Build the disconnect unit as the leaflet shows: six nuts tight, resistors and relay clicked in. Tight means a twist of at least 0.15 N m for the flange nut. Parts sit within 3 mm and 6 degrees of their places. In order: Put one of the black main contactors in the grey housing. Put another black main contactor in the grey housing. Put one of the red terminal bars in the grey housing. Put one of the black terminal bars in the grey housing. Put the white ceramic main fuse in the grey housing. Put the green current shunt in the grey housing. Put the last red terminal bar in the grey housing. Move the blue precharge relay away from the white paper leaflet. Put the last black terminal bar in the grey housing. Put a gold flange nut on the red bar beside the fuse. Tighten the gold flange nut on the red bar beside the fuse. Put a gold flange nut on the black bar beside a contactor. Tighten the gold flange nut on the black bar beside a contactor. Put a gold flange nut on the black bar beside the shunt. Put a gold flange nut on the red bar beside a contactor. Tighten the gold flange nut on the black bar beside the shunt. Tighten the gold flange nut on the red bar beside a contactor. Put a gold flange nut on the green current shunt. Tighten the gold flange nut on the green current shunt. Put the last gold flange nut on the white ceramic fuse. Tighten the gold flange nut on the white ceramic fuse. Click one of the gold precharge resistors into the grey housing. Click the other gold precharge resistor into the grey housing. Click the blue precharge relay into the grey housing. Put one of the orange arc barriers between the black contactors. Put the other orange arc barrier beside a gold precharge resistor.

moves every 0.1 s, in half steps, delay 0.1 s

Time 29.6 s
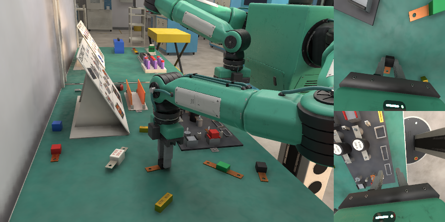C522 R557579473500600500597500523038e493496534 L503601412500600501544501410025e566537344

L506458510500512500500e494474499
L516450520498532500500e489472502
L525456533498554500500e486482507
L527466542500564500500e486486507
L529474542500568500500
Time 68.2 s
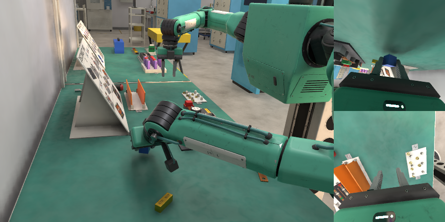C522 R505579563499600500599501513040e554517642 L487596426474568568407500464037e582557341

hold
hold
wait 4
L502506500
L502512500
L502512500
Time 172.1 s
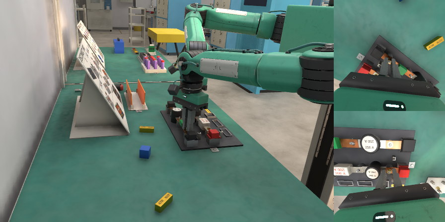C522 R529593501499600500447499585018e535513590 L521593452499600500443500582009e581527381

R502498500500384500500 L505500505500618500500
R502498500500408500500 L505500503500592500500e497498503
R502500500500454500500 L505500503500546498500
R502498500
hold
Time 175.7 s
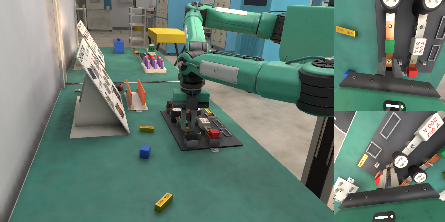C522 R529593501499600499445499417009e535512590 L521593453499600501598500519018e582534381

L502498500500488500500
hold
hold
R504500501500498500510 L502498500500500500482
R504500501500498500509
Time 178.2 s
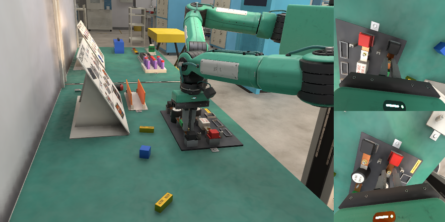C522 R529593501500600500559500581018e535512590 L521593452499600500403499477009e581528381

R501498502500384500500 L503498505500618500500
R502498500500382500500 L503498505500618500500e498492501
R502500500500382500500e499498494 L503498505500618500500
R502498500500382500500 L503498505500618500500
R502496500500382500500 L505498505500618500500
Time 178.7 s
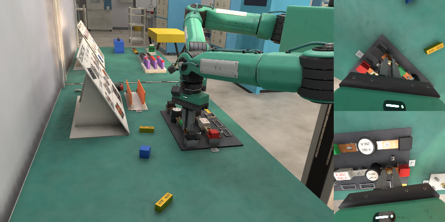C522 R529594501499600500456500590018e535513590 L521593452499600500434499575009e581526381

R501498502500382500500 L505498505500618500500
R502498500500408500500 L505498503500592500500e497498503
R502498500500456500500 L505498503500544498500
L505498503500512498500
hold
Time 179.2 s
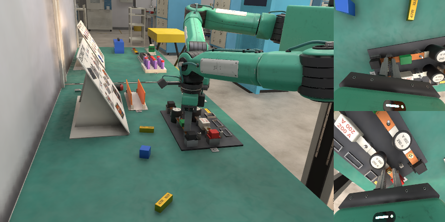C522 R529593501499600500404499526018e535513591 L520593453499600501513500599009e581526381

hold
R504498501500500500482 L505498503500500500510
L505498503500500500509
hold
hold
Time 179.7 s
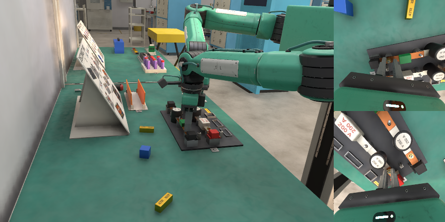C522 R529593501499600500403499526009e535513591 L521593453499600500514500599018e581526381

R502498500500526500500 L502498499500472500500
R504498501500572500500e499498496 L502498500500426500500
R504498501500606500500 L502498500500394500500
R504498501500616500500 L502498500500386500500e497508505
R504500501500616500500 L502500500502384500500
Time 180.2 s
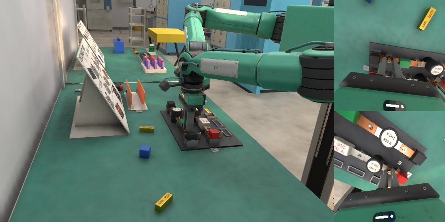C522 R529593501499600500425500566009e535513590 L521593453499600500468499595018e581527382

R504500501500616500500e499500494 L502498500502382500500e500506502
R502500500500618500500 L502498499500382500500
R504500501500618500500 L502496500500384500500e497502503
R504500501500618500500 L502498500500382500500
R504500501500616500500e499500496 L502498500500384500500e497506505
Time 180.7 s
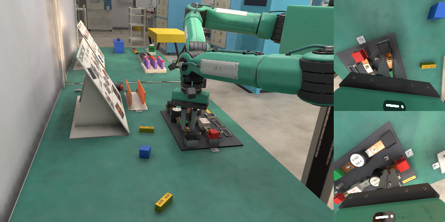C522 R529594501499600500524500597009e535513590 L521593453499600500401499516018e581528381

R504500501500616500500 L502498500500384500500
R504500501500618500500 L502498500502382500500e497508505
R504500501500616500500 L502500500502384500500
R504500501500618500500e500500498 L502498500500382500500e499506504
R504500501500618500500 L502498500500382500500
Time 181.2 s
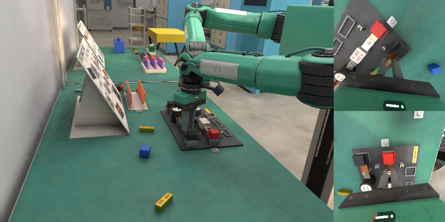C522 R529594501499600500597501524009e535513590 L521593453499600500440500420018e581529381

R504500501500616500500 L502498500500384500500e500508502
R504500501500616500500 L504500501502384500500
R504500501500618500500e500498498 L502498500502382500500e500506502
R504500501500618500500 L502498499500384500500
R504500501500618500500 L502496500500382500500
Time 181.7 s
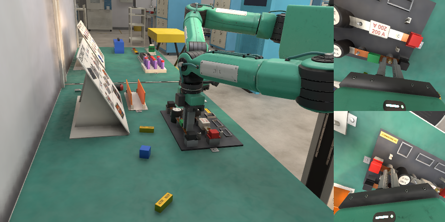C522 R529594501500600500566500425009e535512590 L521594453500600501543501410018e581531381

R504500501500618500500 L502498500500382500500e500506502
R504500501500616500500 L502498500500384500500
R504500501500616500500e499498496 L502498500502384500500
R504500501500616500500 L502500500502382500500
R504500501500592500500 L502498500500408500500
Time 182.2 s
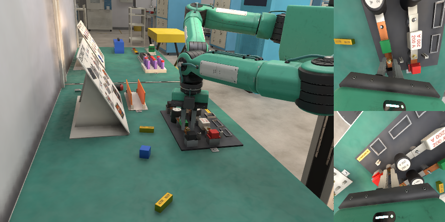C522 R529594501499600499464499407009e535512590 L521593453500600501600500497018e582533381

R504500501500546500500 L502498500500456502500
L502498500500488502500
hold
hold
R504500501500498500510 L502498500500500500482
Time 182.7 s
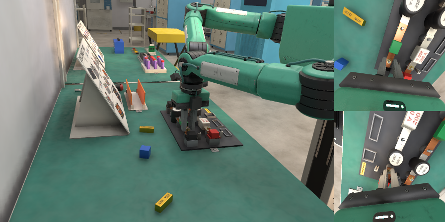C522 R529594501499600500429499430009e535512590 L521593453499600501592501538018e582535381

R504500501500498500509
hold
hold
hold
hold
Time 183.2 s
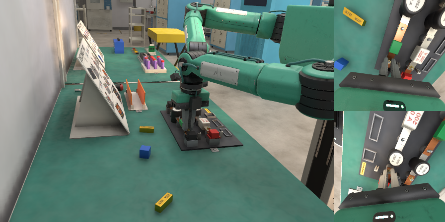C522 R529594501499600500429499430015e535512590 L521593453499600501592501538009e582535381

R500498500500474500500 L504498501500526500500e495494505
R500496500500428500500 L504498501498574500500
R502496500500394500500e499502496 L504498501498606500500
R502498500500382500500 L504498501500618500500
R502498500500382500500 L502498500500620500500e495492505
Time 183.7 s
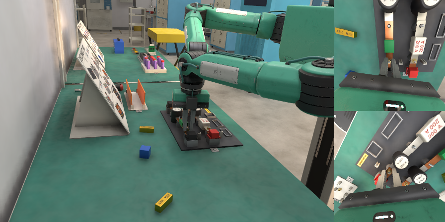C522 R529594501499600500467499406018e535512590 L521593453499600500600501494009e582533381

R502500500500384500500 L502498500498616500500
R502498500500384500500e499502496 L502498500498616500500
R502498500500382500500 L502498500498616500500
R502498500500382500500 L501498502500616500500e495490505
R501500502500384500500e500500500 L501498502500616500500
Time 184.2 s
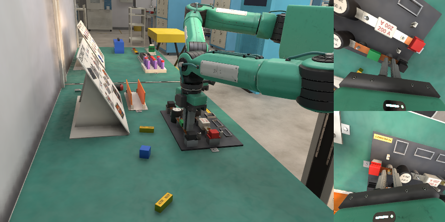C522 R529594501499600500569500428018e535513590 L521594453499600500540500408009e582531381

R501498502500384500500 L501498502500618500500
R502498500500382500500 L501498502500620500500
R502498500500384500500e499502496 L501498502500616500500e497494503
R502498500500382498500 L501498502500618500500
R502498500500382498500 L501498504500618500500
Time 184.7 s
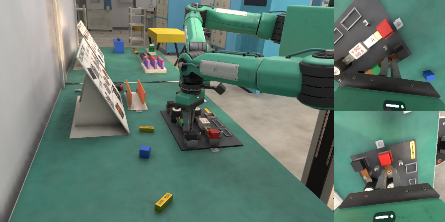C522 R529594501499600500596501527018e535513590 L521594452500600500437500422009e581529381

R502500500500382500500e499502498 L501498504500618502500e498494501
R501498502500382500500 L501498504500618502500
R501498502500382500500 L501498504500618500500
R501498502500382500500 L503498505500618500500
R502498500500382500500e499500498 L503498505500618500500e498498501
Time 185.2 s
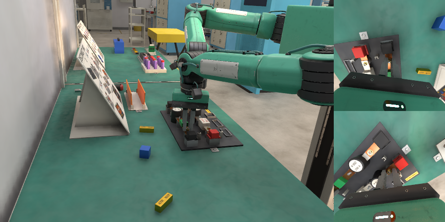C522 R529594501499600500520500598018e535513590 L521594452499600500402499519009e581528381

R502498500500382500500 L503498505500620500500
R502498500500382500500 L503498505500620500500e497496503
R502500500500382498500 L503498505500618500500
R502498500500382498500e499500496 L503498503500618500500
R502498500500410500500 L503498503500592500500
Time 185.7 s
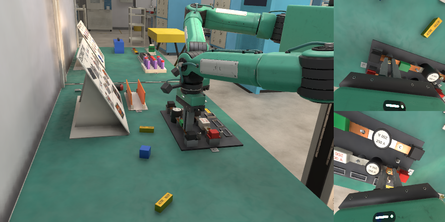C522 R529594501499600500422499563018e535513590 L521594452499600500472500596009e581526382

R502498500500456502500 L501498502502546500500
L501498502502514500500
hold
hold
R501498502500500500482 L501498502500500500510
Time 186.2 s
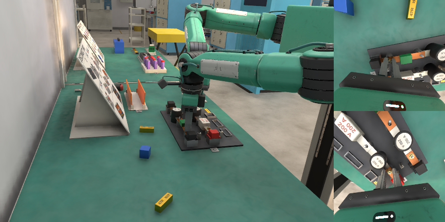C522 R529594501499600500403499526018e535513590 L521594453499600501514500599010e581527381

L501498502500500500508
hold
hold
R504498501500526500500 L502486500
R504498501500574500500 L504466499e500480498
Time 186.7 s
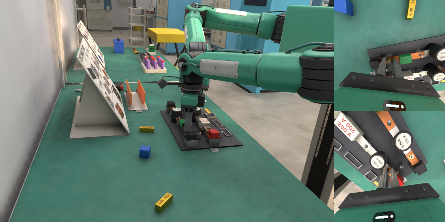C522 R529594501499600500403499526009e535513590 L521594453499600501514500599018e581527381

R504498501500606500500 L513452478
R504498501500614500500e499500496 L530450443
R504498501500618500500 L547458414
R504498501500618500500 L555470398
R504498501500618500500e499500496 L558480394e582490429
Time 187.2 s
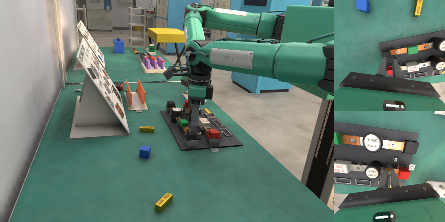C522 R529594501499600500459500591009e535513590 L526583442499600501514500599018e589521372

R504498501500616500500 L554484400499500498500e578490440
R504498501500618500500 L544488418e566496454
R504498501500618500500 L530492443e543498473
R504498501500618500500 L517496471
R504498501498618500500e499504496 L509496490
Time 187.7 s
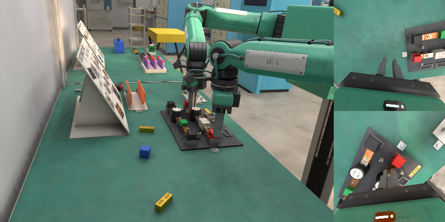C522 R529594501499600500563500578009e535513590 L538580418499600500514500599018e609519357

R504500501498616500500
R504500501500618500500
R504500501500620500500e499500496
R504500501500616500500
R504500501500616500500
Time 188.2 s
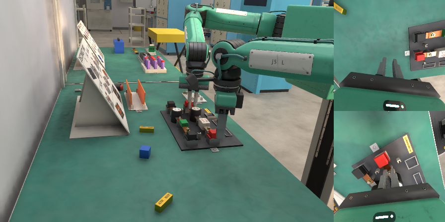C522 R529594501500600500598500480009e535513590 L539580417500600500514500599018e610518356

R504500501500618500500
R504500501500618500500e500496500
R504500501500618500500
R504500501500616502500
R504498501500618502500
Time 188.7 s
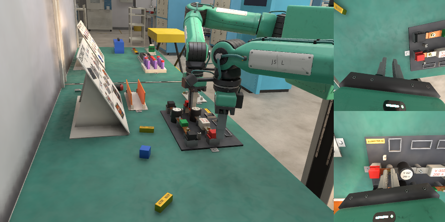C522 R529594501500600500528500404009e535512590 L539580417500600500514500599018e610518356

R504498501500618500500e499498496
R502498500500620498500
R502498500500594500500
R501498502500546500500
hold
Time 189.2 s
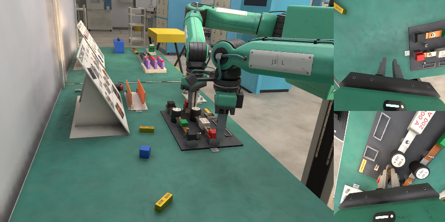C522 R529594500499600500433500425010e535512590 L539580417500600500514500599018e610518356

R501498502500502500500
hold
hold
R501498502500500500510
R501498502500500500508
hold
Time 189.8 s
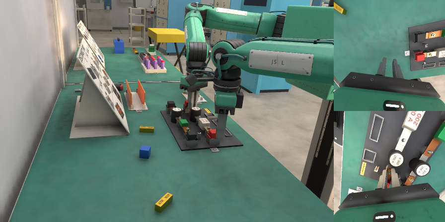C522 R529594501500600500429500429020e535512590 L539580417500600500514500599018e610518356

hold
R502488500
R501466502
R506454526500478500500
R514456563500440500500
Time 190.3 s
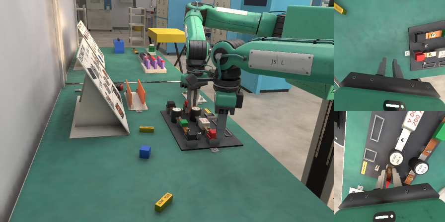C522 R529591501499600500429500429018e535511590 L539580417500600500514500599018e610518356

R517470592498412500500e534488590
R519490605498400500500e542498600
R520502607500398500500e549504600
R521506610502394499500
R520504607500396500500
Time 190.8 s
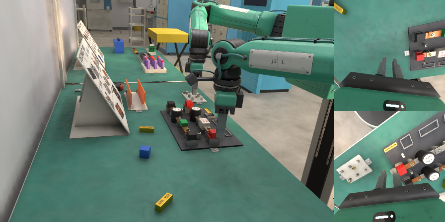C522 R533585524499600499498499400018e545508614 L539580417500600500514500599018e610518356

R520504605500396500500
R521512602500400500500e571514582
R519524593500408500500e568514569
R515532569500430500500
R508536537502462500500
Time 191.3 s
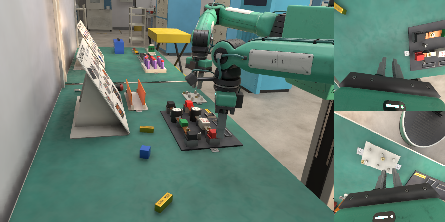C522 R538589551500600499579500438018e564512638 L539580417500600500514500599018e610518356

R504528511502486500500
R501512502
hold
hold
hold
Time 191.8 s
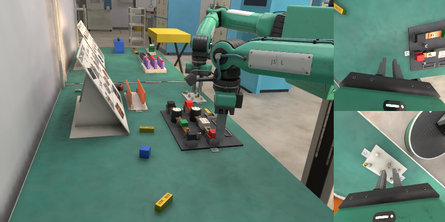C522 R538595556499600500588500453018e567515642 L539580417500600500514500599018e610518356

hold
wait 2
R500504500500512500500
R498510500500522500500
R498518500500516500500
R500522500
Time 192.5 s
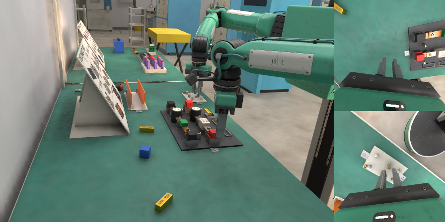C522 R538596556500600500584500446018e567516641 L539580417500600500514500599018e610518356

R502520500
R502516500
R502508499500500500500
hold
hold
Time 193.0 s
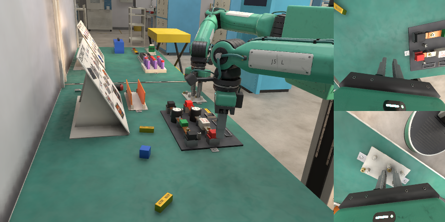C522 R538601556500600500583500444018e566517641 L539580417500600500514500599018e610518356

hold
R502498500500500500482
hold
hold
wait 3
R502480500
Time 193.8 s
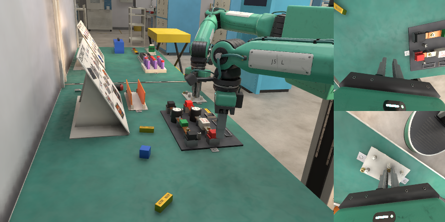C522 R538601556500600500583500444009e566517640 L539580417500600500514500599018e610518356

R501460494500494500500
R495450470500468500500e478472480
R487448443500440500500
R479462425500420500500
R478480417500410500500
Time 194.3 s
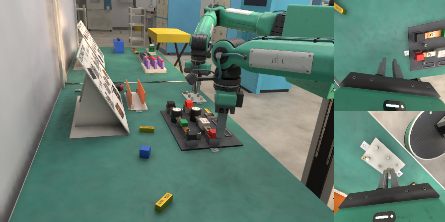C522 R536591550500600500593500464009e562513636 L539579417500600500514500599018e610518356

R477488413500404500500e434486415
R479488413498404500500e442486416
R479488413498404500500e447492418
R479488413498404500500e452498417
R477490413500404500500e456496416
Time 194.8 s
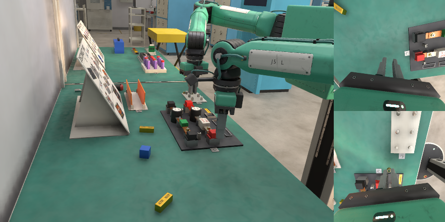C522 R530587527501600500587499549009e546509616 L539580417500600500514500599018e610518356

R477490414500406500500e462500417
R477488414498404501500e468498417
R479488415498404501500
R479490415500404502500
R477490413500402500500
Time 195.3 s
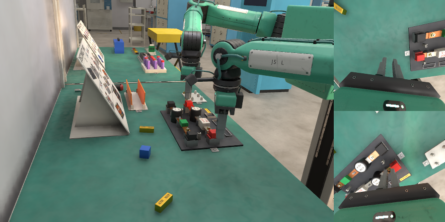C522 R524585503500600501517499599009e536508593 L539580417500600500514500599018e610518356

R479492415500406500500
R479492415498406500500
R481504424498414501500e491514424
R485518435498426501500e494518429
R489526460500452502500
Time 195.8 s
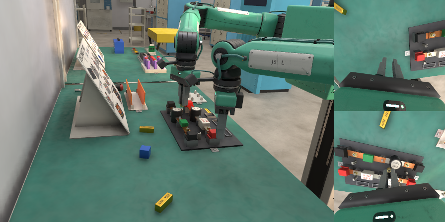C522 R518584480500600500436500577009e532511571 L539580417500600500514500599018e610518356

R497528487500480502500
R500516500498494501500
R501504502
R501498502500500500500
hold
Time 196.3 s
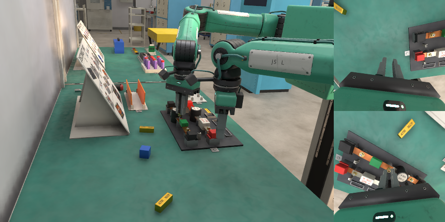C522 R516589474499600500420499560009e532515565 L539580417500600500514500599018e610518356

hold
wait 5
R501498504
hold
hold
hold
